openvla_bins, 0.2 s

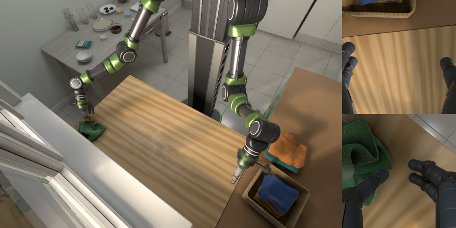R -546 4 1199, 3 61 80, -5 -79 61, 28, tips 0 -23 146, 12 22 147, -12 22 147. L 315 237 766, 19 61 77, -73 62 -30, 126, tips 0 72 146, 12 -71 147, -12 -71 147. Base. Camera 1833, -7 -53 -85

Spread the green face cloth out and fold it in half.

127 132 131 128 128 121 56 128 128 128 128 128 128 128 128 128 106 122 133 137 123 133 254 128 128 128 128 128 128 128 128 128 128 128 128
